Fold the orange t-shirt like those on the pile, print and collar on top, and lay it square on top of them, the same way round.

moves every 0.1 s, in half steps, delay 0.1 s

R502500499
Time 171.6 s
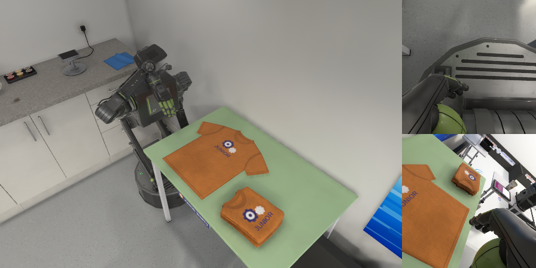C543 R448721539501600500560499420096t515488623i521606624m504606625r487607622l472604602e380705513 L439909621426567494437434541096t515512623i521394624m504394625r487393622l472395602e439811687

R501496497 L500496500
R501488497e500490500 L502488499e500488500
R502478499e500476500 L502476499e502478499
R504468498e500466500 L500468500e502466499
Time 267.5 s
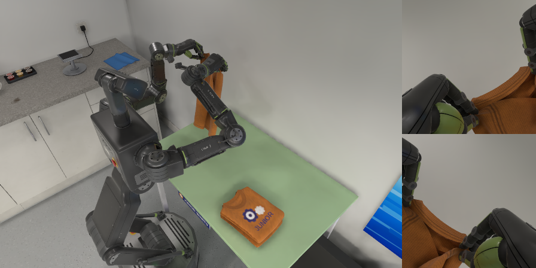C543 R515667540542572555549431553000t515537624i521549625m504548624r487547622l473549609e523697456 L494667569565572524435569469000t515461624i521448626m503449624r487453622l472451609e430719570

hold
L498496496
hold
hold
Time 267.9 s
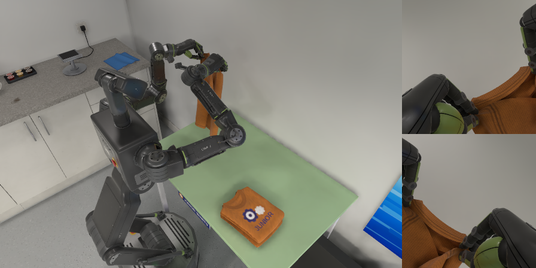C543 R515667540542572555549431553000t515537624i521549625m504548624r487547622l473549609e523697456 L494667568565572524435569469000t515461624i521448626m503449624r487453622l472451609e430719570

hold
hold
hold
hold
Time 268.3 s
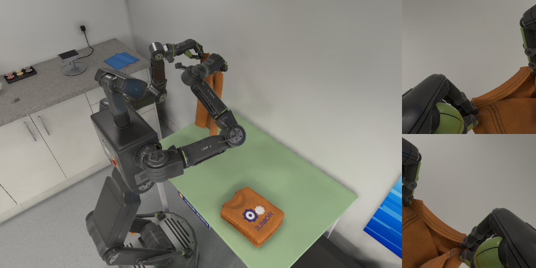C543 R515667540542572555549431553000t515537624i521549625m504548624r487547622l473549609e523697456 L494667568565572524435569469000t515461624i521448626m503449624r487453622l472451609e430719570

hold
hold
hold
R493498499 L493498499500502500500
R487498502501502497500 L488498504501504497500
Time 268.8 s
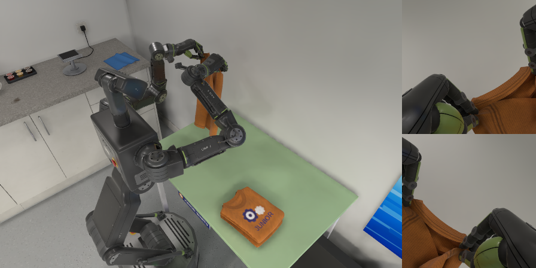C543 R515667540542572555549431553000t515537624i521549625m504548624r487547622l473549609e523697456 L494666568565572524435569469000t515461624i521448626m503449624r487453622l472451609e430719570

R479496506501504497500 L485498510501504497500
R471498508501506497500e493478513 L480498513501504497500
R467500510503508496500e492466511 L474498515501508497500
R464498514503510496500e489462514 L473498518503510496500
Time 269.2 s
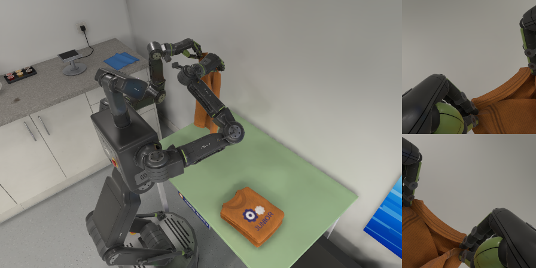C543 R511667542544571554550430551000t515537624i521549625m504548624r487547622l473549609e521694458 L491667571567571522435570471000t515461624i521448626m503449624r487453622l472451609e428721571

R463498515503510496500e483456520 L473500518503508496500
R462498513501508497500e482456518 L472500519501508497500
R462498513501508497500e480458519 L472498519503510496500
R463500512503510496500e478456518 L473500518503510496500
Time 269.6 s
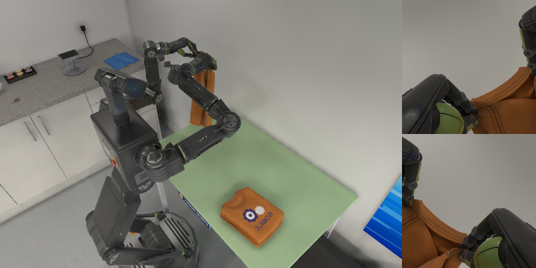C543 R503667545550569552551428547000t515537624i521549625m504548624r487547622l473549609e518685462 L485667575570569518435572477000t515461624i521448626m503449624r487453622l472451609e423724573

R464498514503508496500e474456520 L473498518501508497500
R463498512501508497500e471458522 L473498518501508497500
R463500512501510497500e467460523 L473498518503508496500
R463500512502510495500e463456521 L473500518503510496500
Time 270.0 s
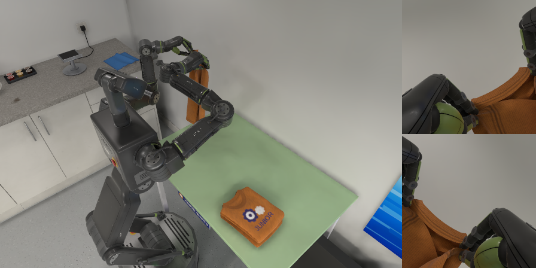C543 R495667549555567549552426542000t515537624i521549625m504548624r487547622l473549609e512675467 L479667580573567514435574482000t516461624i521448626m503449624r487453622l472451609e418726575

R463498512502508495500e461456520 L473500518503510496500
R462498513503508496500e459462521 L473498518502508495500
R463498512501508497500e455464523 L473498518500508496500
R464498514501508497500e453466522 L473498518501510497500
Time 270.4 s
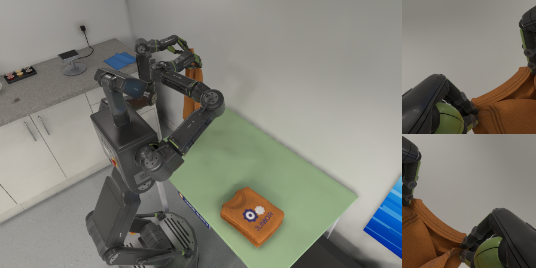C543 R487667552560565547553424538000t515537624i521549625m504548624r487547622l473549609e503665471 L473667585576564510437577488000t516460624i521448626m503449624r487453622l472451609e414729575

R464498514503508496500e448466522 L473498518503510496500
R463500512503510496500e448470522 L475500517503508496500
R467498510503508496500e452478520 L476498514503506496500
R473498509501506497500e459484516 L479498511501506497500
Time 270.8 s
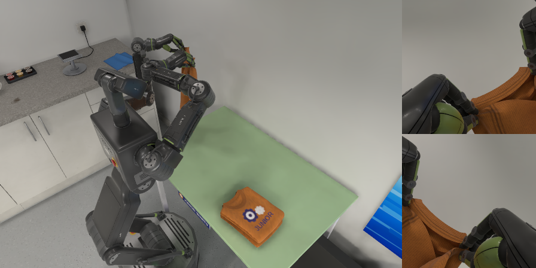C543 R479667556565563543553422533000t515537624i521549625m504548624r487547622l473549609e493658476 L468667589578562505438578493000t516460624i521448626m503449624r487453622l472451609e411730576

R480498505501504497500e468488512 L486498507502506499500
R485498501502504499500e475490508 L491498505
Re485494505 L496498500500502500500
hold
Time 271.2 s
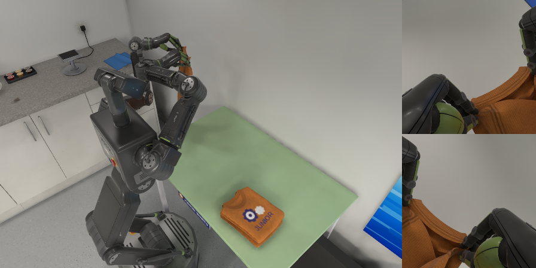C543 R474668558568561541553421530000t515537624i521549625m504548624r487547622l473549609e485655478 L464668592579561503439579496000t516460624i521448626m503449624r487453622l472451609e410730577

hold
hold
hold
hold
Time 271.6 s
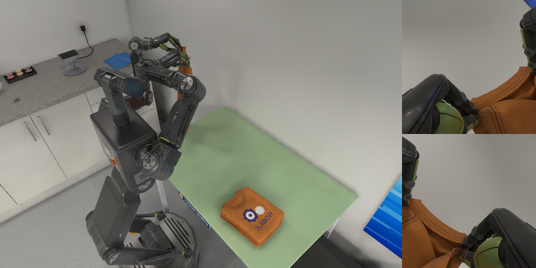C543 R474668558568561541553421530000t515537624i521549625m504548624r487547622l473549609e485654478 L464668592579561502439579496000t516460624i521448626m503449624r487453622l472451609e409730577

hold
hold
hold
hold
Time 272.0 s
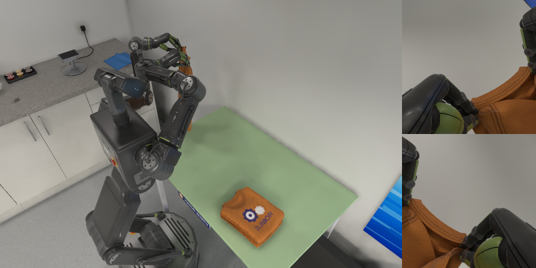C543 R474668558568561541553421530000t515537624i521549625m504548624r487547622l473549609e485654478 L464668592579561502439579496000t516460624i521448626m503449624r487453622l472451609e409730577

hold
hold
hold
hold
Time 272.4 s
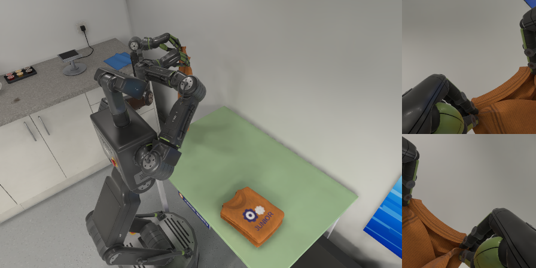C543 R474668558568561541553421530000t515537624i521549625m504548624r487547622l473549609e485654478 L464668592579561502439579496000t516460624i521448626m503449624r487453622l472451609e409730577

hold
hold
hold
hold
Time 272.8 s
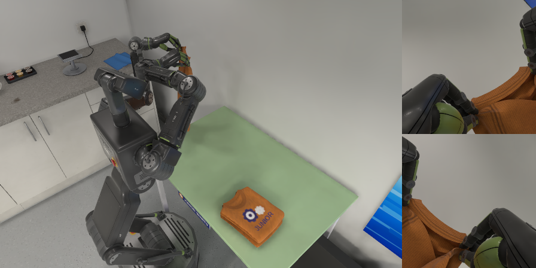C543 R474668558568561541553421530000t515537624i521549625m504548624r487547622l473549609e485654478 L464668592579561502439579496000t516460624i521448626m503449624r487453622l472451609e409730577

hold
hold
hold
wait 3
B499500496
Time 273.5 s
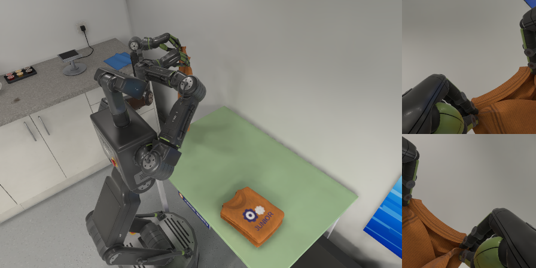C543 R474668558568561541553421530000t515537624i521549625m504548624r487547622l473549609e485654478 L464668592579561502439579496000t516460624i521448626m503449624r487453622l472451609e409730577

B498499488
B497498479
B496498470
B494498462
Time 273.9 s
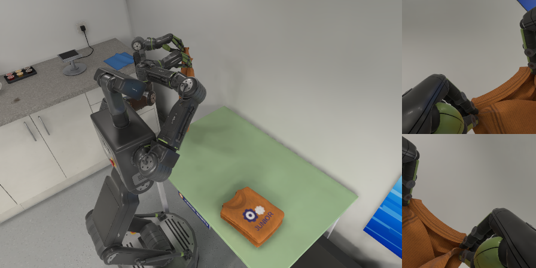C543 R478668554570561538554421528000t515537624i521549625m504548624r487547622l473549609e485654475 L469668589579561499439579499000t516460624i521448626m503449624r487453622l472451609e413730576

B492497453
Rt506541476 B491497446
B491496440
R498496496 B490496435
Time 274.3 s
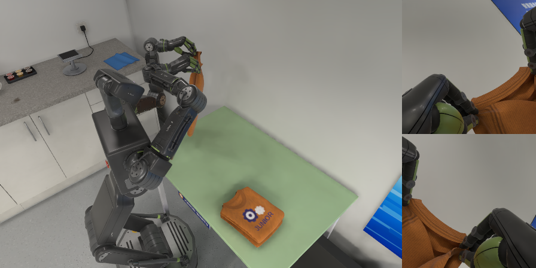C543 R490668540575561527558421519000t515537624i521549625m504548624r487547622l473549609e485654461 L486668575578561487440579508000t516460624i521448626m503449624r487453622l472451609e427730572

B489496430
B488496425
B487495422
B487495421
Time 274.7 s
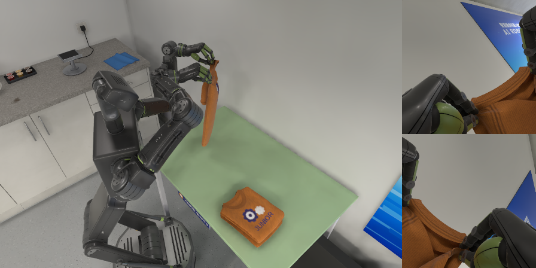C543 R503668516579561510561421506000t515537624i521549625m504548624r487547622l473549609e481654442 L507668551573561470443579521000t516460624i521448626m503449624r487453622l472451609e448730561

B487495420
B487496420
B488496421
B488496424
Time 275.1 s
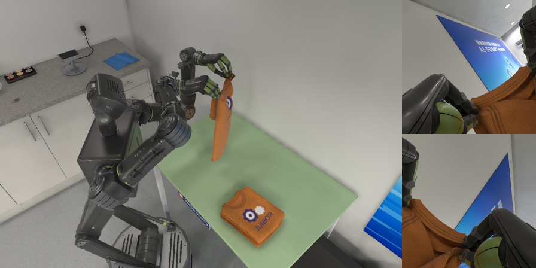C543 R510667487579561490560421491000t515537624i521550625m504548624r487547622l473549609e471654420 L523668520564561453450579535000t516460624i521448626m503449624r487453622l472451609e469730544

B488495427
B489496430
B490496436
B491497442
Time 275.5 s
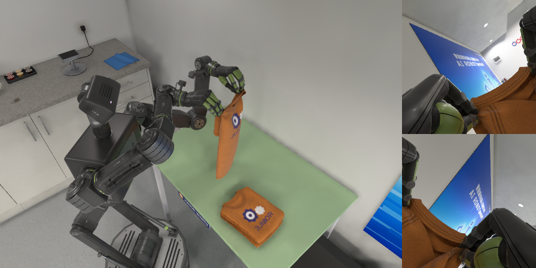C543 R511667460575561473557421478000t515537624i521550625m504548624r487547622l473549609e458654403 L531668489552561440459579545000t516460624i521448626m503449624r487453622l472451609e483730524

B492497450
B493497457
B495497465
B496498473
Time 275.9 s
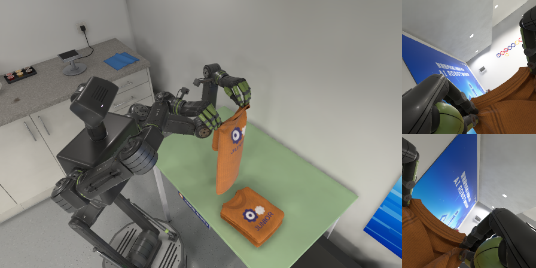C543 R509667442570561463553421470000t516537624i521550625m504548624r487547622l473549609e446654393 L533668468542561433466579551000t516460624i521448626m503449624r487453622l472451609e491730509

B497499481
B498500491
hold
hold
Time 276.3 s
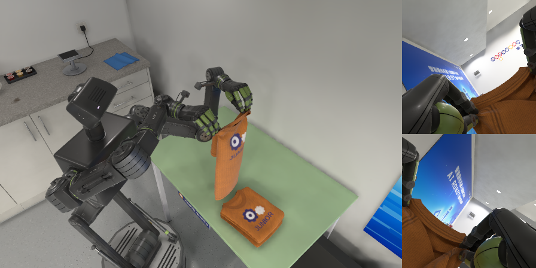C543 R507667436568561459552421467000t516537624i521550625m504548624r487547622l473549609e442654390 L532668461539561431468579552000t516460624i521448626m503449624r487453622l472451609e493730502

hold
hold
hold
hold
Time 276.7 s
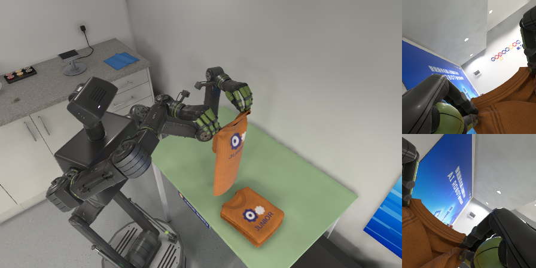C543 R507667437568561459552421467000t516537624i521550625m504548624r487547622l473549609e442654390 L532668462539561431468579552000t516460624i521448626m503449624r487453622l472451609e493730503

hold
hold
hold
hold
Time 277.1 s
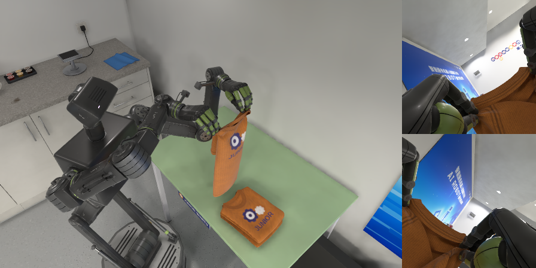C543 R507667437568561459552421467000t516537624i521550625m504548624r487547622l473549609e442654390 L532668462539561431468579552000t516460624i521448626m503449624r487453622l472451609e493730503

hold
hold
hold
hold
